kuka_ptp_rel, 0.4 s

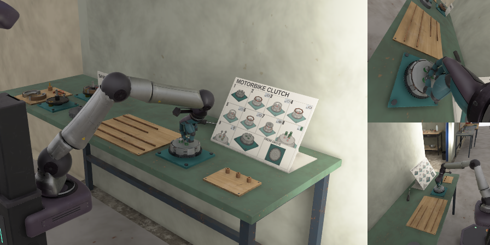R joints 45 40 29 70 19 75 -98, 568 -144 62, 1 -1 -100, 33 95 0, 4, tips 18 34 106, 18 60 108, 6 45 62, -10 42 57, -22 42 51. Torso joints 541. Base. Camera -635 -1314 787, 66 66 -36, 70 -71 0

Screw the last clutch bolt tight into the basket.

PTP_REL {A1 -4.60, A2 6.74, A3 2.10, A4 -11.02, A5 -8.13, A6 15.22, A7 -14.06}
GRIP(0.7)
SET_thumb({thumb_x 0.4, thumb_y -1.6, thumb_z 1.2})
SET_index({index_x 0.8, index_y -6.2, index_z 0.2})
SET_middle({middle_x 0.0, middle_y -2.0, middle_z 12.1})
SET_ring({ring_x 0.1, ring_y -1.6, ring_z 9.5})
SET_little({little_x 0.4, little_y -2.1, little_z 8.5})
